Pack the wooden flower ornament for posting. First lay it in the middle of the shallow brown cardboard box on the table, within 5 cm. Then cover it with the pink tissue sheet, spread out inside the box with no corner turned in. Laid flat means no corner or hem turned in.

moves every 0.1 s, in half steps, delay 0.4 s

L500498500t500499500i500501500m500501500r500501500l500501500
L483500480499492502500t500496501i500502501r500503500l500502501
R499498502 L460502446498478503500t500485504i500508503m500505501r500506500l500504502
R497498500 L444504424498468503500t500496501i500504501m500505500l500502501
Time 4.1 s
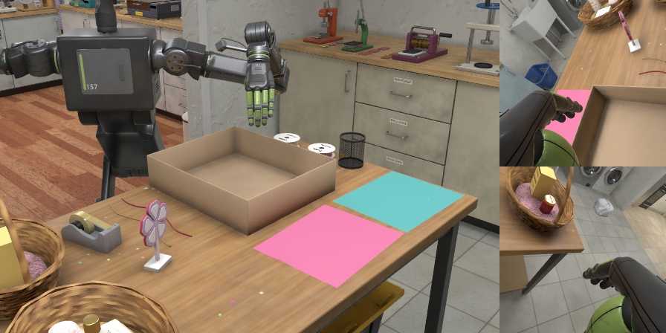C523 R312611593500600501500501400096t515488623i521606624m504606625r487607622l472604602e257591664 L504609598500600499500501600096t515512623i521394624m504394625r487393622l472396602e521606681

L440504419498464503500t500493501i500505501m500501500r500506500l500504502
L442504420496464505500t500485501i500507501m500502500e482334447
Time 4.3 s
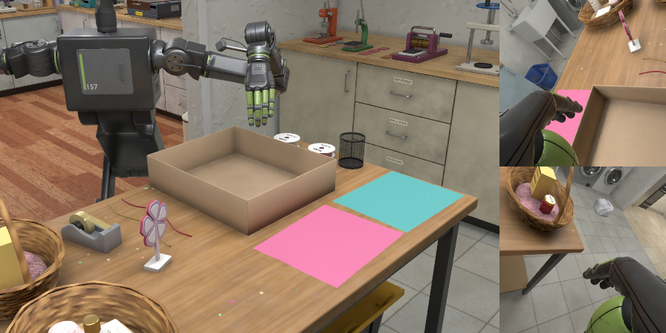C523 R312611593500600501500501400096t515488623i521606624m504606625r487607622l472604602e257591664 L504609598500600499500501600096t515511623i521395624m504394625r487394622l472397603e521606681

L442504420495464506500t500499499i500498498m500504499r500504500l500501501e461356424
L440506419495464506500i500499498m500504500r500504500l500503502e447382409
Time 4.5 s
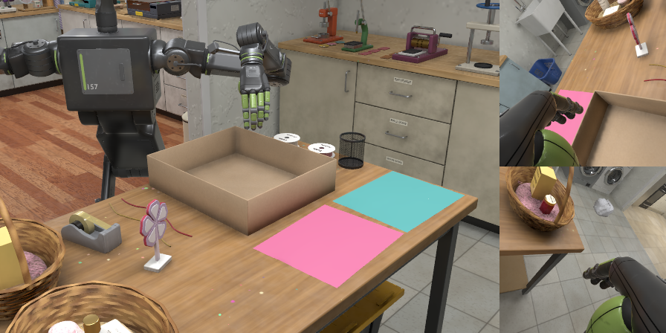C523 R312611593500600501500501400096t515488623i521606624m504606625r487607622l472604602e257591664 L499609591499600498490501599092t515504625i521399626m504397626r487398622l472399604e523599679

L442506417495464504500t500508497i500497497m500505499r500504500l501504502e436406398
L442504417495464504500t500500499i500501498m500505500r500505500l501503501
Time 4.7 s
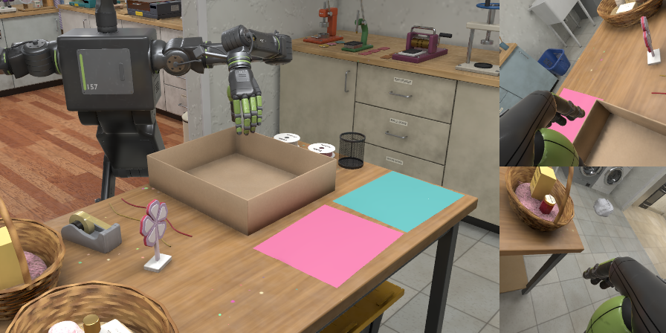C523 R312611593500600501500501400096t515488623i521606624m504606625r487607622l472604602e257591664 L492610582498600498477502597087t515503625i521405627m504398626r488401622l472400604e523582675

L442504417496466505500t500496500i500500499m500505500r500504500l500504502
L440504419496466505500t500494500i500504499m500506500r500505500
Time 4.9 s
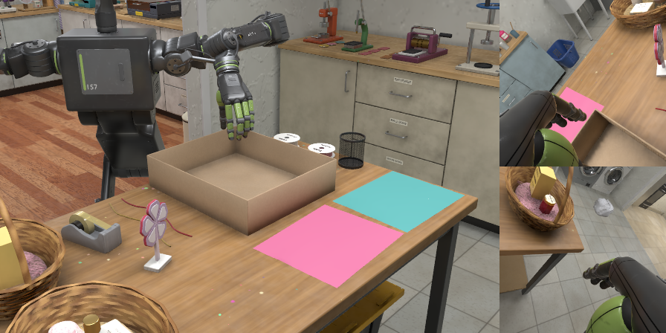C523 R311611593500600501500501400096t515488623i521606624m504606625r487607622l472604602e257591664 L486610573496600496464502593076t515496626i521408628m504401625r488403622l472401605e519565668

L442504420495466504500t500495500i500504500m500505500r500505500l500505502
L447502427495468504500t500495500i500504500m500505500r500505500l500503501e426504416
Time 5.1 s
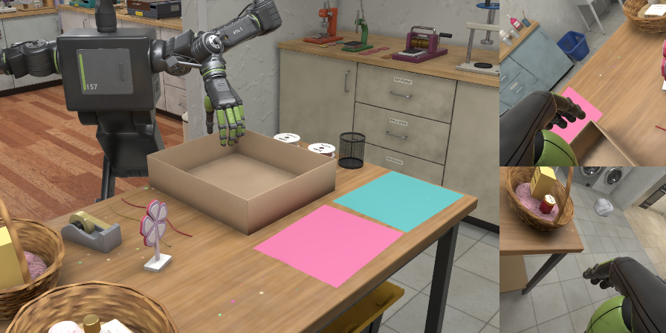C523 R311611593500600501500501400096t515488623i521606624m504606625r487607622l472604602e257590664 L479611564496600495452503588081t515502624i521407626m504403625r488405622l472404607e512555657

L453500436495472504500t500496500i500504500m500505500l500504501e443526426
L457502441495474504500t500489500i500507500m500503500r500504500l500505501e460556429
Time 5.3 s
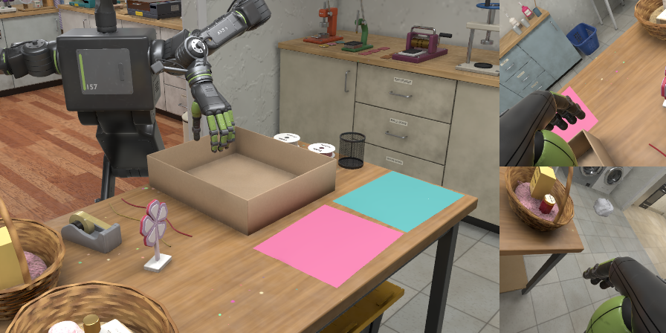C523 R311611593500600501500501400096t515488623i521606624m504606625r487607622l472604602e257590664 L472612555494600493442502581077t515499624i521407626m504406625r488408621l472405607e503549646

L463502448496478502500t500497500i500503500m500503500l500505501e479586435
L481502469499486502500t500492500i500504500m500503500r500503500l500504500e493578455
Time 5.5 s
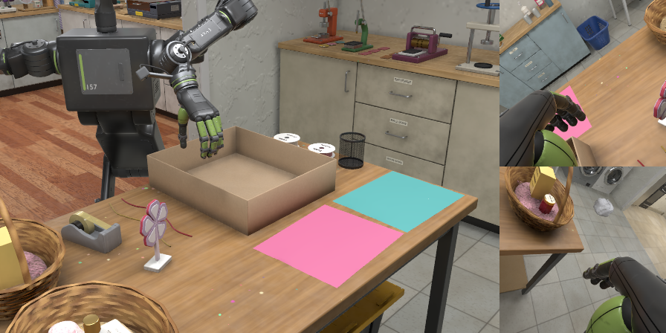C523 R311611593500600501500501400096t515488623i521606624m504606625r487607622l472604602e257590664 L467613548494599492434502575071t515496624i521410625m504409625r488411621l472407608e494546635

L495500489499494502500t501478497i500512499m500509499e500540483
L502496501497498500500t500497500i500502500m500501500
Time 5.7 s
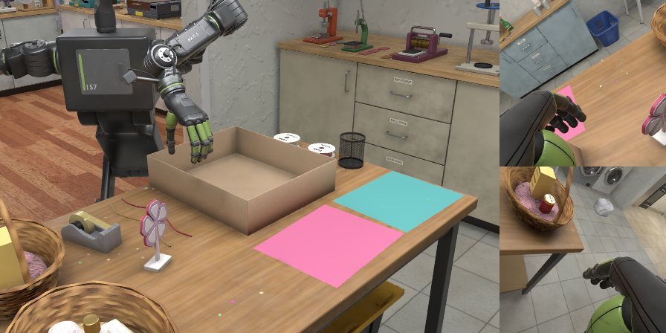C523 R311611593500600501500501400096t515488623i521606624m504606625r487607622l472604602e257591664 L460613539493599489425502566065t515493624i521413625m504413625r488414621l472410609e487549627

Lt500506500m500501500
Lm500498501
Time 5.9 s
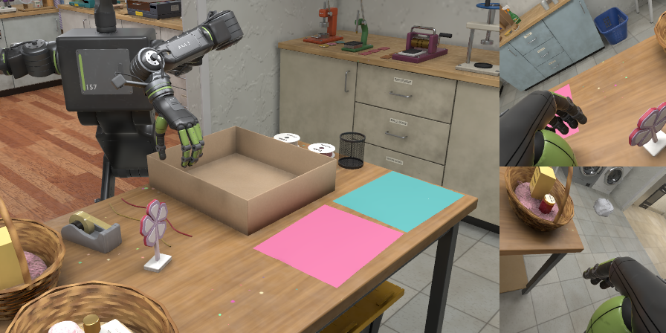C523 R311611593500600501500501400096t515488623i521606624m504606625r487607622l472604602e257590664 L456614534493599488420501560058t515488624i521416625m504414625r488416621l472414610e484557620

hold
hold
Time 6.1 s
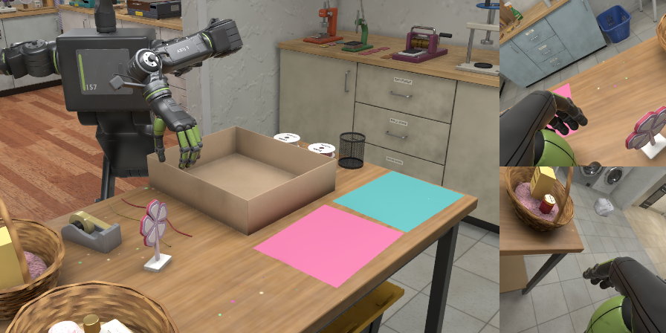C523 R311611593500600501500501400096t515488623i521606624m504606625r487607622l472604602e257590664 L456614533493599488419501558042t516477624i521422625m504419625r488417621l472416609e484562618

L502498501
L505494504
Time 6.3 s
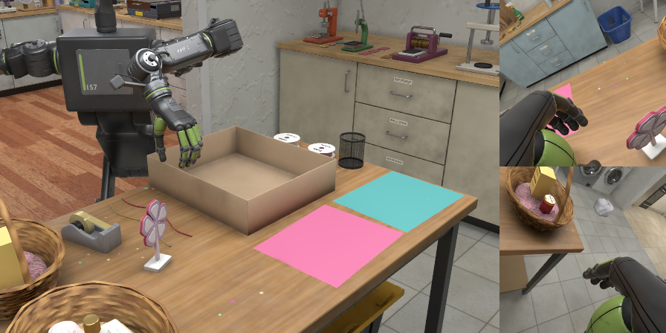C523 R311611593500600501500501400096t515488623i521606624m504606625r487607622l472604602e257591664 L456614534493599487419502558047t515481624i521420625m504417625r488417622l472416609e484562618

L511486505498500499500
L517476507e506486509
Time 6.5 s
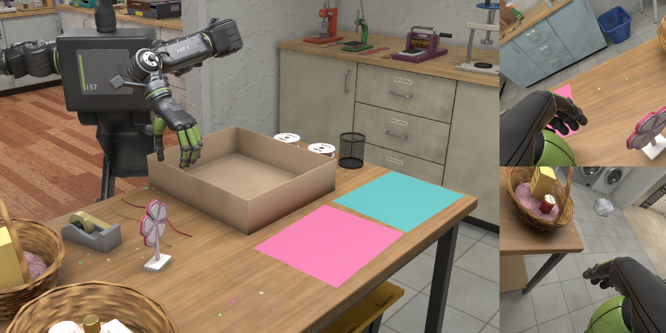C523 R311611593500600501500501400096t515488623i521606624m504606625r487607622l472604602e257591664 L456614533493599487419502558055t515488624i521418625m504417625r488417622l472416609e484562618

L524466508497502498500e510476517
L532456511494502498500e514468525
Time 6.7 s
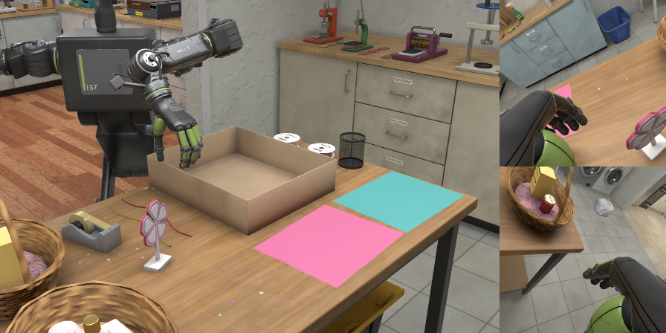C523 R311611593500600501500501400096t515488623i521606624m504606625r487607622l472604602e257591664 L456614533493599488419502558056t515489624i521418625m504417625r488417622l472416609e484562618

L537450517494500498500e518466530
L543444522497500498500e518462536
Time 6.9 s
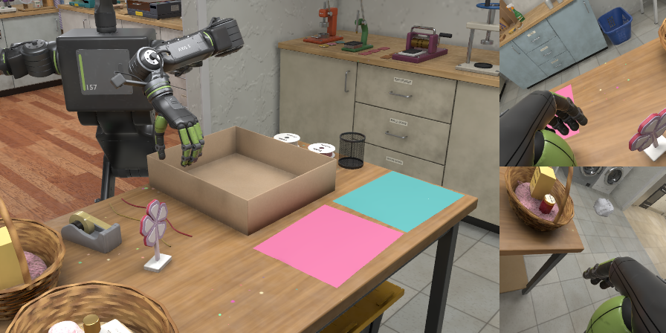C523 R311611593500600501500501400096t515488623i521606624m504606625r487607622l472604602e257591664 L457612534494599487419502558056t515489624i521418625m504417625r488417622l472416609e485562618

L548440525497500498500e519460541
L552436531494500498500e523460549
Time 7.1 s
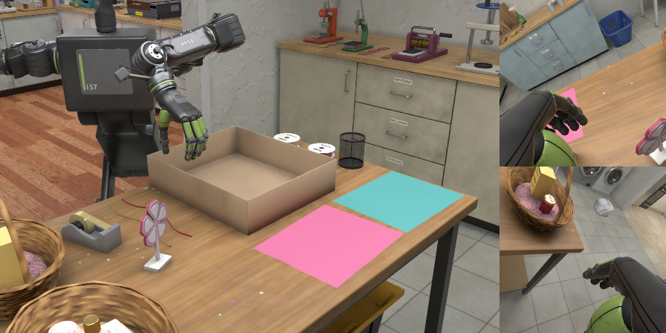C523 R311611593500600501500501400096t515488623i521606624m504606625r487607622l472604602e257590664 L459609534494599486419503559056t515489624i521418625m504417625r488417622l472416609e486559620

L556434536493500500500e525460558
L560434544493500502500e527462565
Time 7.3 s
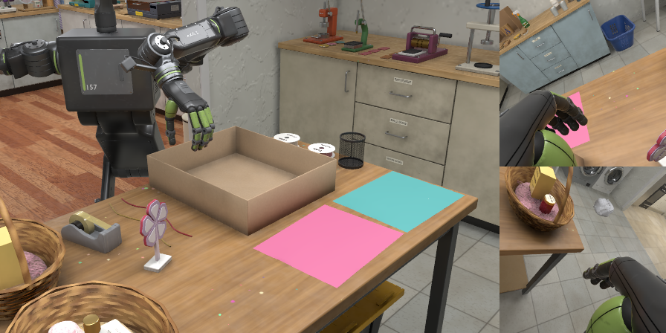C523 R311611593500600501500501400096t515488623i521606624m504606625r487607622l472604602e257590664 L464603536495599483419506559056t515489624i521418625m504417625r488417622l472416609e488555624

L558438550495500504500e529466568
L557442554494500505500e528470573
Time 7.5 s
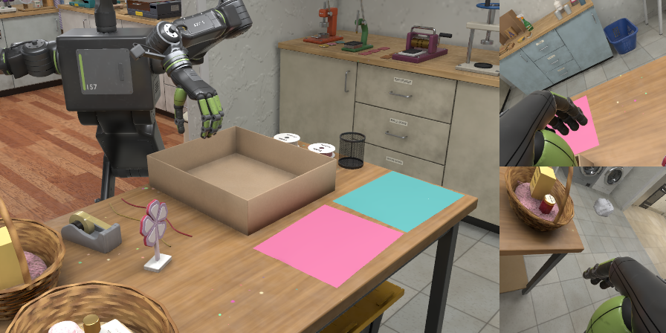C523 R311611593500600501500501400096t515488623i521606624m504606625r487607622l472604602e257590664 L470596539496598482419507559056t515489624i521418625m504417625r488417622l472416609e490551628

L556448559494500508500e529478576
L554454562493500510500e529486578
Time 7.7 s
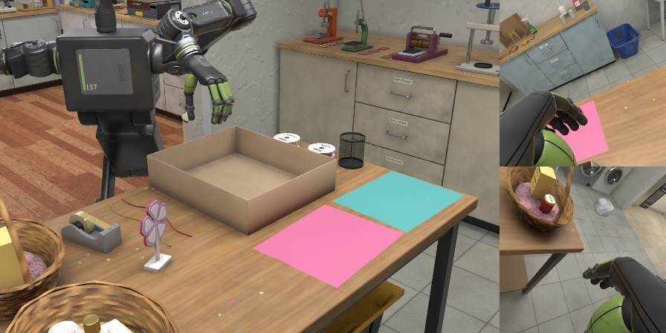C523 R311611593500600501500501400096t515488623i521606624m504606625r487607622l472604602e257590664 L476589542496598479419509559056t515489624i521418625m504417625r488417622l472416609e493547634

L547460562493500512500e528492577
L539468561493502512500e526500576
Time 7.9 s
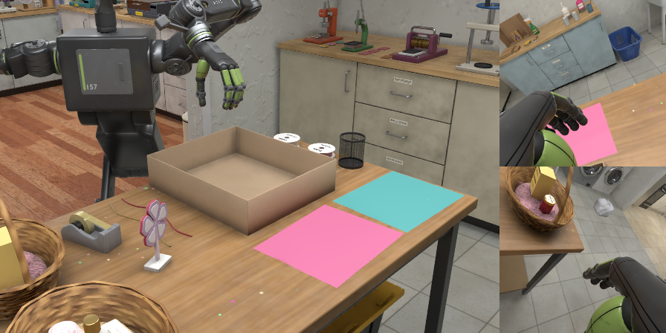C523 R311611593500600501500501400096t515488623i521606624m504606625r487607622l472604602e257590664 L481584546495597477419509558056t515489624i521418625m504417625r488417622l472416609e497543642

L533476559492504514500e526508576
L526482559493506517500e527516572
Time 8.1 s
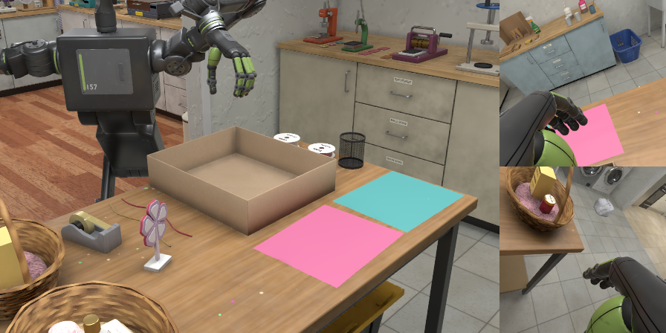C523 R311611593500600501500501400096t515488623i521606624m504606625r487607622l472604602e257590664 L488577554491596474419508558056t515489624i521418625m504417625r488417622l472416609e500541651

L518488553491508518500e526520566
L510492547491510518500e522524558
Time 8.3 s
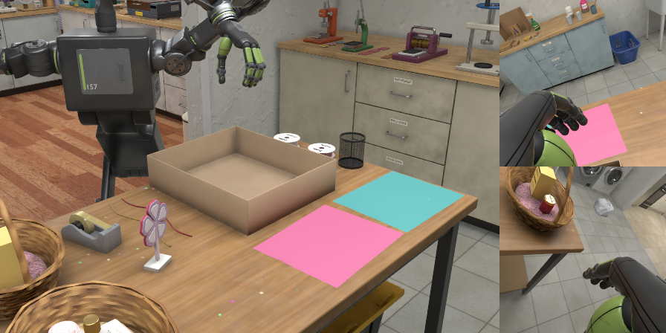C523 R311611593500600501500501400096t515488623i521606624m504606625r487607622l472604602e257590664 L493573560486595472419506558056t515489624i521418625m504417625r488417622l472416609e503540659

L504496542493510517500e519528551
L497498538493510517500e518532546
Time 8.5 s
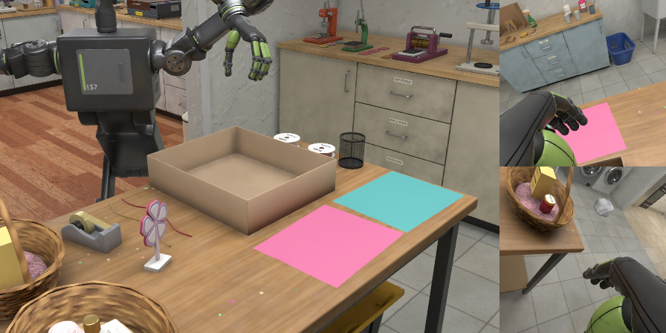C523 R311611593500600501500501400096t515488623i521606624m504606625r487607622l472604602e257591664 L496571565482594469419504559056t515489624i521418625m504417625r488417622l472416609e506541667

L491498533491512516500e518532540
L485500527491512516500e515532533
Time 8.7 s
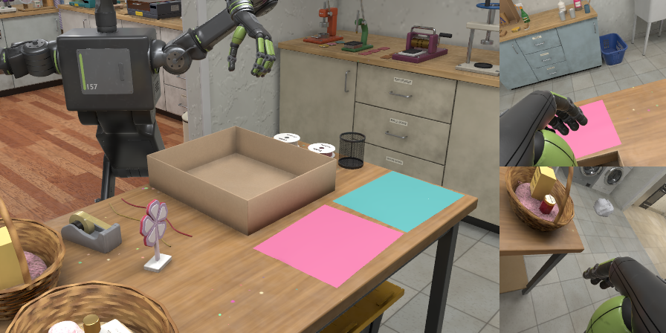C523 R311611593500600501500501400096t515488623i521606624m504606625r487607622l472604602e257590664 L498570572473590466421500562056t515489624i521418625m504417625r488417622l472416609e510543675

L485500521492512514500e514530525
L484500518493512512500e510526520
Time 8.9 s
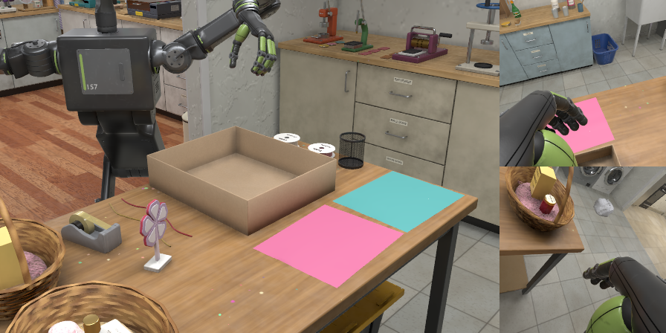C523 R312611593500600501500501400096t515488623i521606624m504606625r487607622l472604602e257591664 L498569576466587465424497565056t515489624i521418625m504417625r488417622l472416609e512546681

L484500515495510511500e508524516
L485500511496508509500e507522510
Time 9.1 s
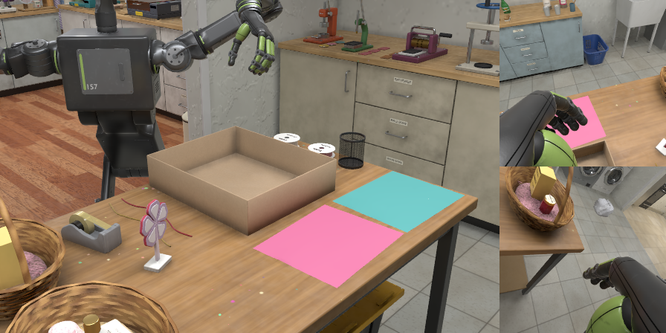C523 R312611593500600501500501400096t515488623i521606624m504606625r487607622l472604602e257590664 L497569579459584463427495568056t515489624i521418625m504417625r488417622l472416609e514550685

L487498508495506506500e507516508
L491498506496506505500e505512506
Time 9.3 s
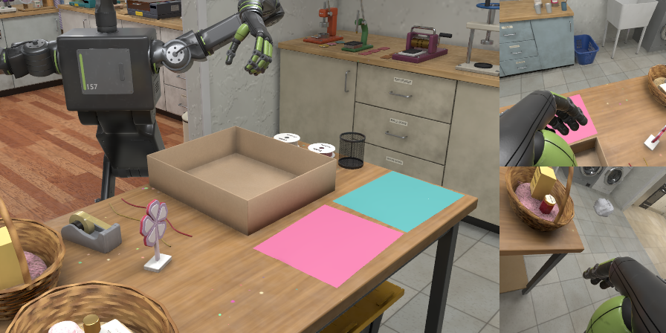C523 R312611593500600501500501400096t515488623i521606624m504606625r487607622l472604602e257590664 L496569581455581463430493571056t515489624i521418625m504417625r488417622l472416609e515553688

L492500504
hold
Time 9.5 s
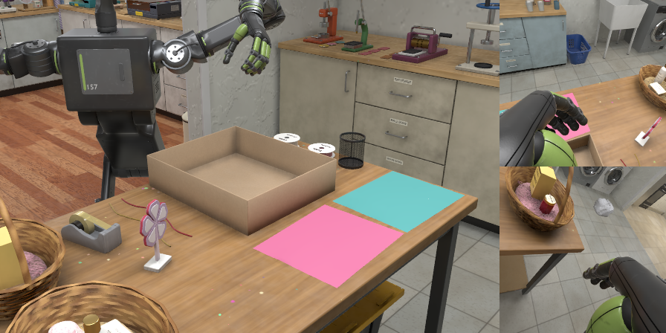C523 R312611593500600501500501400096t515488623i521606624m504606625r487607622l472604602e257591664 L494570583450578463433492574056t515489624i521418625m504417625r488417622l472416609e516556690

hold
hold
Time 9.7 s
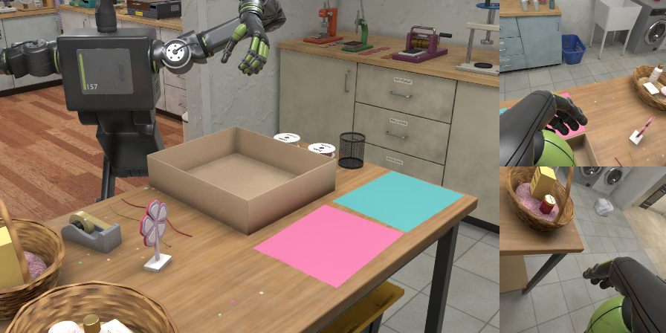C523 R312611593500600501500501400096t515488623i521606624m504606625r487607622l472604602e257591664 L493569584447576463435492575056t515489624i521418625m504417625r488417622l472416609e517558691

hold
hold
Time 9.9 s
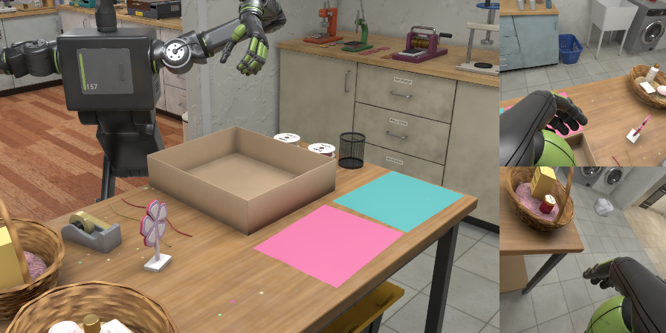C523 R312611593500600501500501400096t515488623i521606624m504606625r487607622l472604602e257590664 L492570584445575463436491577056t515489624i521418625m504417625r488417622l472416609e517559691

L500496500
hold
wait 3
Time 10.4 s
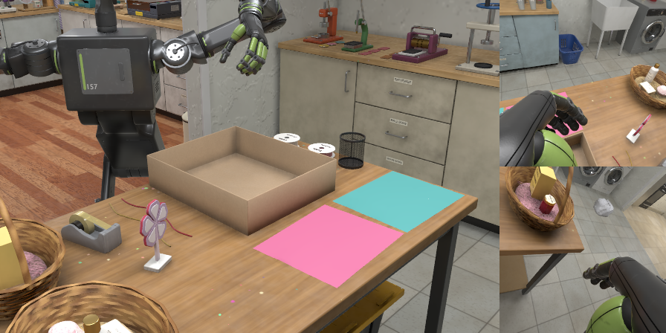C523 R312611593500600501500501400096t515488623i521606624m504606625r487607622l472604602e257590664 L492570584446575463436491577056t515489624i521418625m504417625r488417622l472416609e517558691

L504502501500498503500
L511508498501496506500
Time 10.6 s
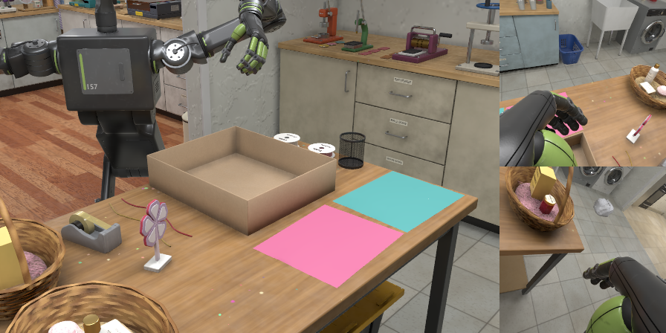C523 R312611593500600501500501400096t515488623i521606624m504606625r487607622l472604602e257590664 L492569584446575463436491576056t515489624i521418625m504417625r488417622l472416609e517558691

L519518494500494510500e512530494
L527530490501492513500e515544489
L532542484503490517500e517552483
L531552478506488519500e518558476
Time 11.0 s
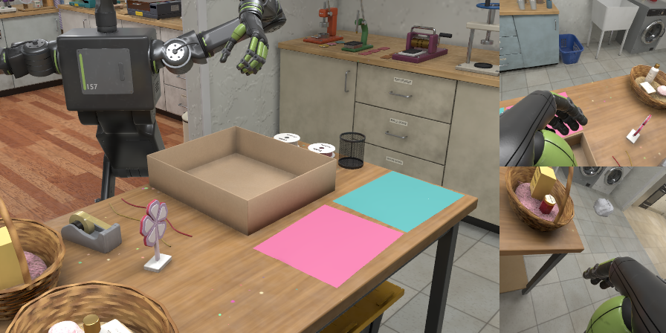C523 R311611593500600501500501400096t515488623i521606624m504606625r487607622l472604602e257590664 L492569584445575463436491576056t515489624i521418625m504417625r488417622l472416609e517559691

L525562473507488520500e517564470
L514574463509488522500e515572459
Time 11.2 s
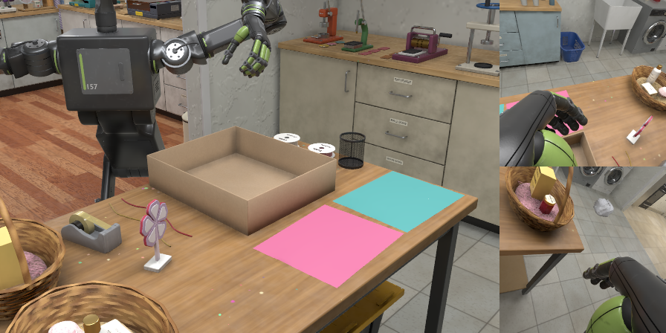C523 R311611593500600501500501400096t515488623i521606624m504606625r487607622l472604602e257590664 L494571584444573462435488575056t515489624i521418625m504417625r488417622l472416609e519561691

L500580453511490523500e513574445
L480586443515494521500e504574431
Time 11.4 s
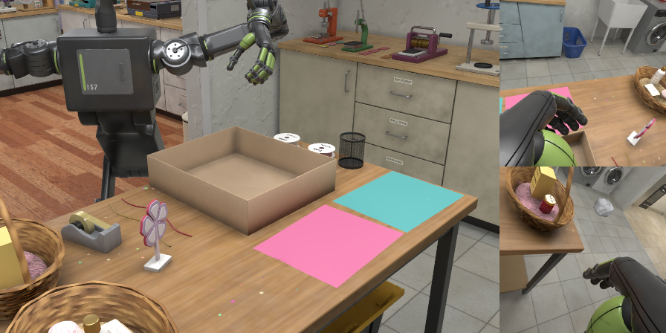C523 R311611593500600501500501400096t515488623i521606624m504606625r487607622l472604602e257591664 L498576582440570461433483572056t515489624i521418625m504417625r488417622l472416609e520567689

L459586435517496517500e498570419
L438582429518498513500e489558410
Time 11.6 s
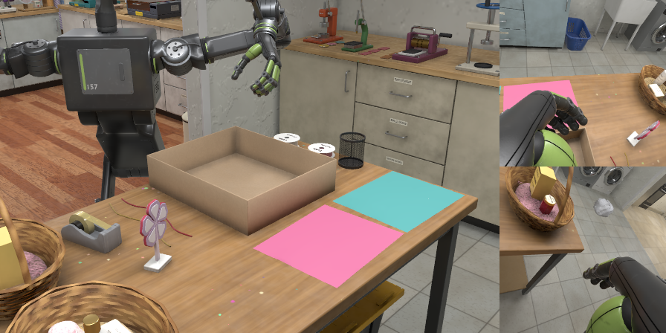C523 R312611593500600501500501400096t515488623i521606624m504606625r487607622l472604602e257591664 L501582579437566460431476568056t515489624i521418625m504417625r488417622l472416609e522574686

L418572425515502506500e477548399
L402562423514504501500e468536392
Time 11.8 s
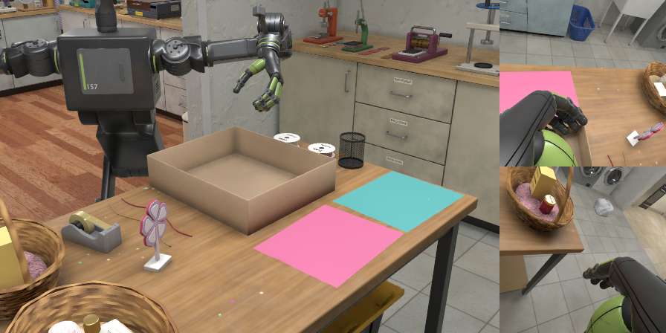C523 R312611593500600501500501400096t515488623i521606624m504606625r487607622l472604602e257590664 L501589576434563459431470566056t515489624i521418625m504417625r488417622l472416609e523582681

L390550427515506493500e459518390
L385534430512506487500e450504392
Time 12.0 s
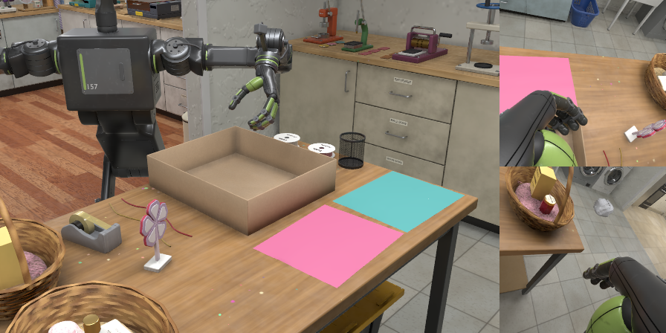C523 R312611593500600501500501400096t515488623i521606624m504606625r487607622l472604602e257590664 L497601567429560463433458561056t515489624i521418625m504417625r488417622l472416609e523590672

L383520436509506482500e442488393
L387508444505506476500e438476402
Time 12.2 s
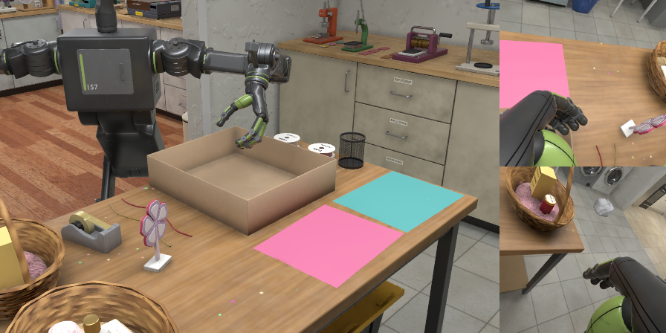C523 R312611593500600501500501400096t515488623i521606624m504606625r487607622l472604602e257591664 L489609559427559467435452559056t515489624i521418625m504417625r488417622l472416609e521595661

L396496453499506472500e437464414
Re500498500 L406486459495504469500e436456425
